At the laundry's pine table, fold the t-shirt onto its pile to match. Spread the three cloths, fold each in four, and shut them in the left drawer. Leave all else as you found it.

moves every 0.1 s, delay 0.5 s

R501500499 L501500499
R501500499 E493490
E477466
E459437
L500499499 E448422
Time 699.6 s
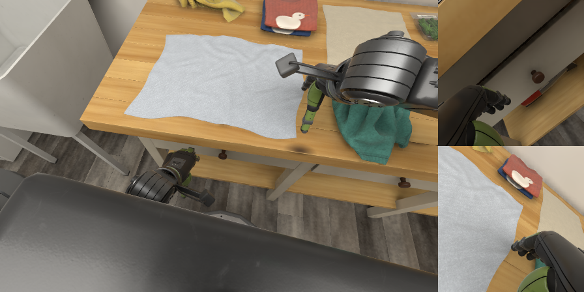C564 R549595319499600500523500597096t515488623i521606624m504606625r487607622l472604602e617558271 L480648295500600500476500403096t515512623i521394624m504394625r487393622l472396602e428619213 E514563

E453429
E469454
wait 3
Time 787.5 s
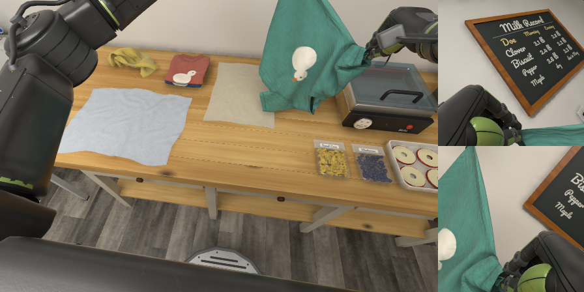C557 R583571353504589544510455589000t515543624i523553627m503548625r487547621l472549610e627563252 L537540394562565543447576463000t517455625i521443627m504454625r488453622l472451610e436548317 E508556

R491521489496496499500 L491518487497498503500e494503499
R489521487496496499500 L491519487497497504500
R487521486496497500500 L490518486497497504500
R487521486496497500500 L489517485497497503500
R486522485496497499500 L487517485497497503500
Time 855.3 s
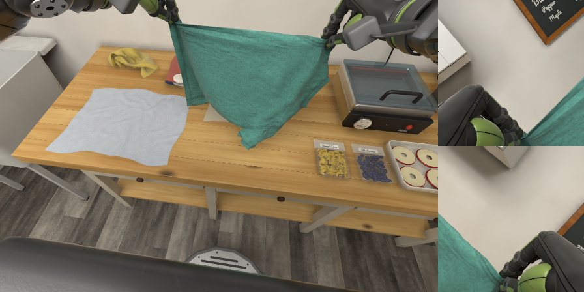C557 R552555343493585553489447584000t516540625i523552626m508551626r488547621l472549609e623555264 L477550355527585546457553427000t513459625i521454624m504449627r488453622l472451609e384549289 E508556

hold
L501501498
hold
hold
hold
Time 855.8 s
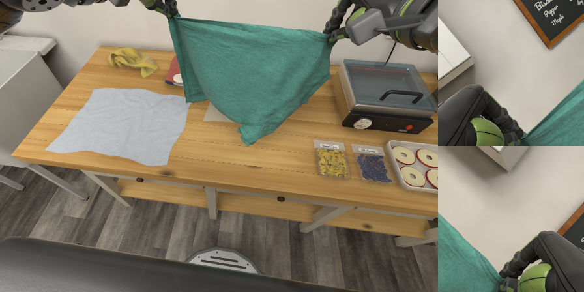C557 R552553344493584554489446583000t516540625i523552626m508551626r488547621l472549609e623555264 L477548355528584547458555428000t513459625i521454624m504449627r488453622l472451609e384549288 E508556

hold
hold
hold
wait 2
R499499493499499500500 L500499494499501501500
R499498488497498499500 L499499488497502503500e502495502
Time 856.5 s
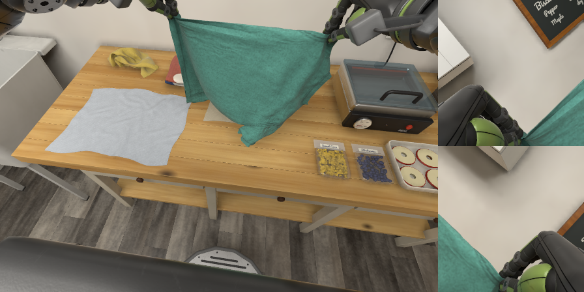C557 R552553344493584554489446583000t516540625i523552626m508551626r488547621l472549609e623555264 L477549355528584547458554428000t513459625i521454624m504449627r488453622l472451609e384549288 E508556

R498498480494497498500 L498499480495503505500e500493500
R497498474491495498500 L498500474493505506500e501493500
R497497472488494498500 L498502471490506507500e501493501
R497497472487494497500 L498503471489506507500
R497498475487494497500 L498504474489506508500
R497499477486493497500 L499505477489507508500
R497499482486493497500 L500506483489507508500
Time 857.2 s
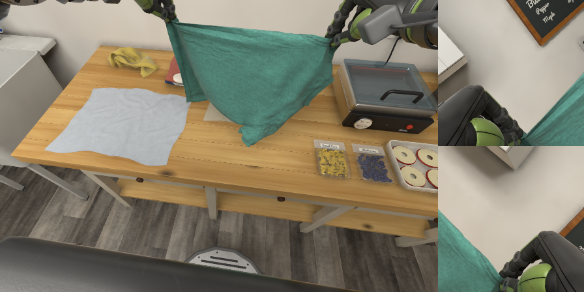C557 R551553338493587548485451586000t516540625i523552626m508551626r488547621l472549609e623553263 L477548349525588541452548426000t513459625i521454624m504449627r488453622l472451609e384546287 E508556

R498500487487494497500 L500508487489506508500
R498504492490496497500 L499512491492504506500
R499509494493497498500 L499516494495503504500
R498518495496499499500 L499521496496501503500t509464476
R499525496497500499500 L500526496497500502500t509465477
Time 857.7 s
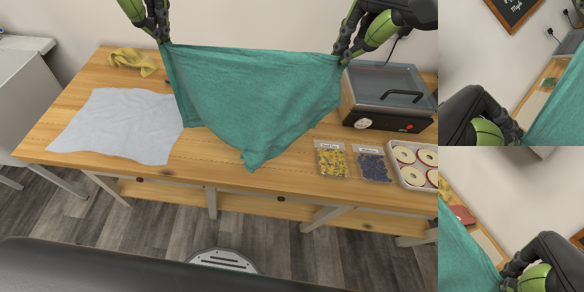C557 R550552324494597525473474593000t515541625i523552626m508552626r488547621l472549609e624547262 L475551335516597520439526425000t513459625i521454624m504448627r488453622l472451609e384542287 E508556

R499528497e502512498 L501528497498500502500
R500527499498501500500 L500526498499499501500t503506503i500495502m500502498r500496500l500498500
R500524501498502500500 L500524501499498501500i500494502l500496500
R500522502498502500500 L501523503499497501500m500502498
R501520505499503500500 L502521505499496501500t504503501
